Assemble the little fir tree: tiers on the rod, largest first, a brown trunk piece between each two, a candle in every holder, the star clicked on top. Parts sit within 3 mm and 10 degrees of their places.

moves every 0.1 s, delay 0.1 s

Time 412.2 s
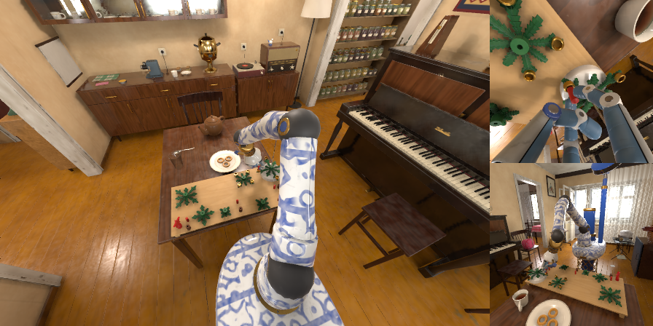C548 R517668394534593516578463551020t500529602i512505647m489505647e530560329 E482547

R500506500
hold
R500501500
R500500500
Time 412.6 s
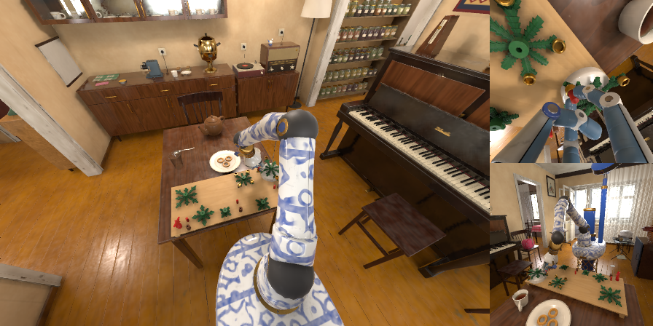C548 R517670394534593516578463550020t500529602i512505647m489505647e530561331 E482547

hold
Ri509505500m491505500
Ri508505499m492505499
Rt500499499i508505499m492505499
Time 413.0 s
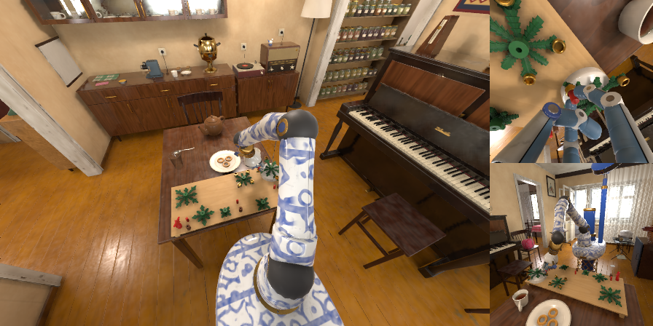C548 R517670394534593516578463550024t500529602i514506646m487507647e530561331 E482547

Rt500499498i507505500m493504500
Ri503502501m497502501
Ri500501501
Rm501500500
Rt500500501i498500500
Rt500500502
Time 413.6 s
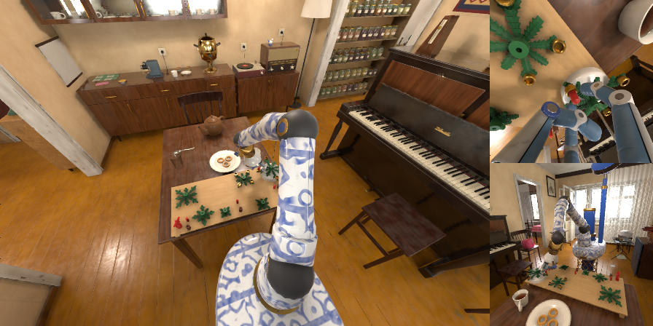C548 R517670394534593516578463550033t500528600i520511647m480511647e530561331 E482547

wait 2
R497497498
R494494496
R488490490
R483489483500499500500
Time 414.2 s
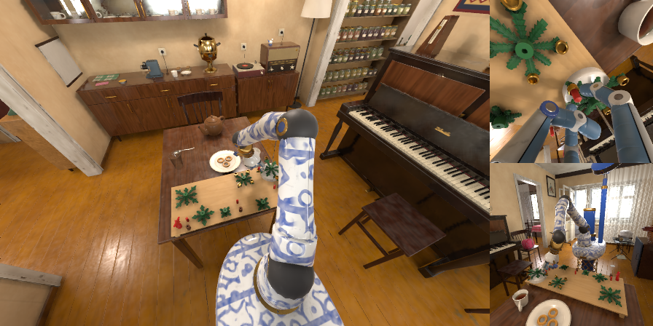C548 R516668393534593516578463551033t500528602i520511647m480511647e530560330 E482547

R478490472501496500500
R475494464501494499500
R474497459501493499500t500501500e489484481
R474500457502492500500e489485481
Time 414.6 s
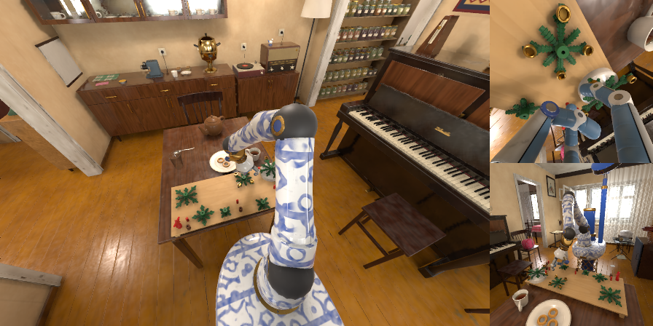C548 R506665381533592520574461555033t500528602i520511647m480511647e525553323 E482547

R475502456502492500500e487486481
R476504456501492499500e486489483
R477506459501492499500e486492486
R479507462501493500500e486495490
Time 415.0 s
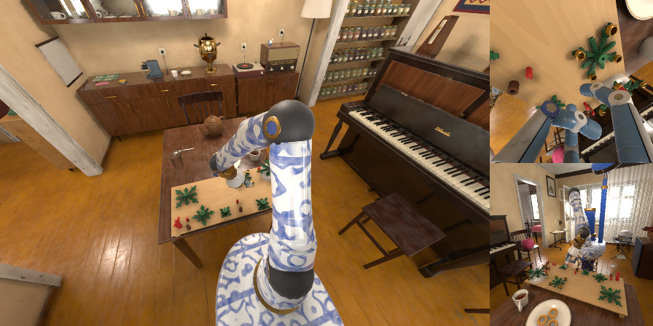C548 R495666362531591527566458562034t500529602i520511647m480511647e519547315 E482547

R483510470500495500500
R488512479500497500500
R494512489
R498511496
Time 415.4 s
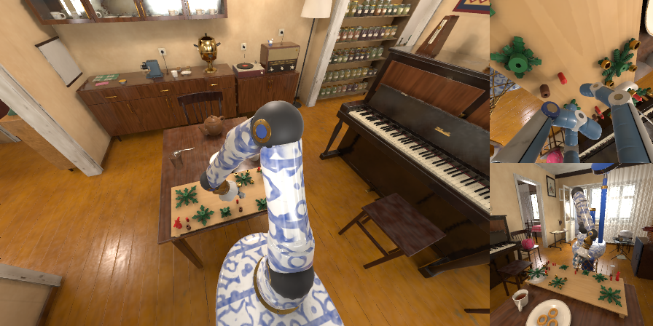C548 R488670351529590531562457566034t500529602i520511647m480511647e513547313 E482547

hold
hold
hold
hold
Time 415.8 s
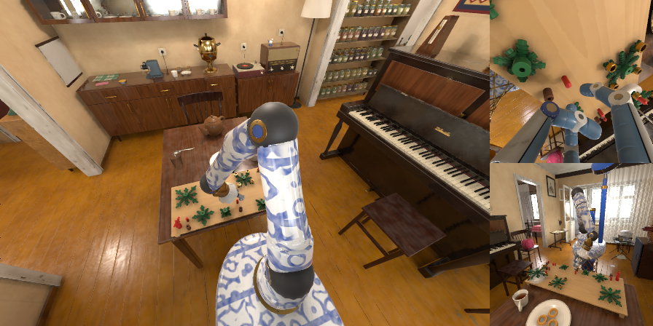C548 R488673351529591531562458566034t500529602i520511647m480511647e512548315 E482547

R501506500
R501512500
R501517500
R501520500
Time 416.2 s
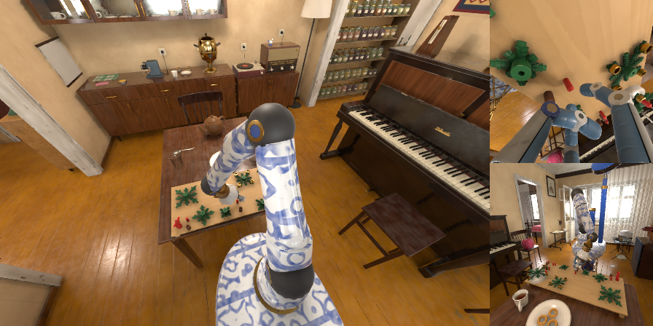C548 R488676351529591530562458566034t500529602i520511647m480511647e511550317 E482547

R500517499
R500511500
hold
hold
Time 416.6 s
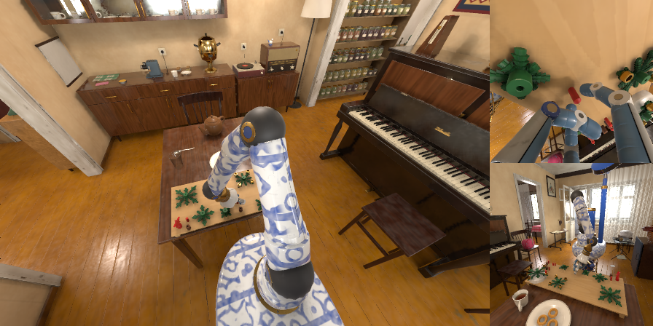C548 R489682350529591530562458566033t500529602i520511647m480511647e508554321 E482547

hold
Ri492496500m508496500
Ri491495500m509495500
Ri492495500m508495500
hold
